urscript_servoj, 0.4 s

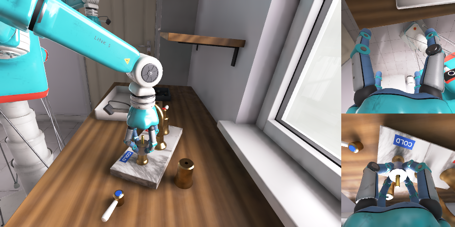R joints 80 120 -108 101 106 -62 -12, 260 -647 85, 0 -1 -100, 100 4 0, 28, tips 0 -21 122, 21 0 122, 0 21 122, -21 0 122. L joints 108 42 -70 95 -68 98 -11, 412 74 299, 0 0 -100, 0 -100 0, 126, tips 0 73 123, 73 0 123, 0 -73 123, -73 0 123. Torso joints 404. Base. Camera 46 -966 379, 63 64 -44, 74 -67 9
servoj([1.3959, 2.0883, -1.8840, 1.7671, 1.8461, -1.0780, -0.2062]) # right
rq_move(198) # right
set_thumb([0.000, -0.021, 0.122]) # right
set_index([0.021, 0.000, 0.122]) # right
set_middle([0.000, 0.021, 0.122]) # right
set_ring([-0.021, 0.000, 0.122]) # right
servoj([1.8893, 0.7373, -1.2223, 1.6638, -1.1806, 1.7034, -0.1988]) # left
rq_move(0) # left
set_thumb([0.000, 0.073, 0.123]) # left
set_index([0.073, 0.000, 0.123]) # left
set_middle([0.000, -0.073, 0.123]) # left
set_ring([-0.073, 0.000, 0.123]) # left
set_torso([0.404])
set_base([0.000, 0.000, 0.0000])

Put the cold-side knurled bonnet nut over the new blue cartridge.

servoj([1.3275, 2.0858, -1.8282, 1.7686, 1.8573, -1.0575, 0.6444]) # right
rq_move(228) # right
set_thumb([0.000, 0.007, 0.105]) # right
set_index([-0.015, 0.000, 0.096]) # right
set_middle([0.000, -0.017, 0.094]) # right
set_ring([0.015, 0.000, 0.096]) # right
servoj([1.8889, 0.7357, -1.2231, 1.6624, -1.1811, 1.7034, -0.1991]) # left
set_base([0.000, 0.000, -0.0001])
